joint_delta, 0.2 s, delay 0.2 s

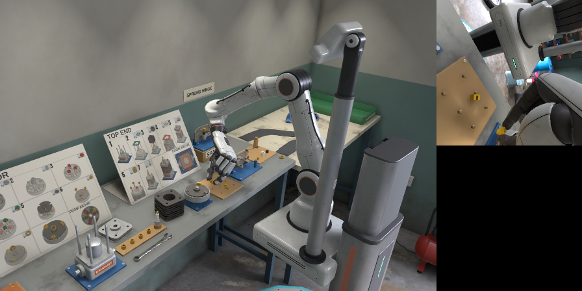R joints -4 18 106 -120 -110 12, 453 144 77, 5 55 -83, -99 -11 -13, 0, tips 21 51 176, 23 83 178, 9 62 91, -14 59 81, -31 59 73. Torso joints 462. Base. Camera -522 1084 875, 64 -63 -43, -68 -73 5

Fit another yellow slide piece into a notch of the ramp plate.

R402525433430412431499t501509498i501492497m500502498r500502498l500501499 B500500500
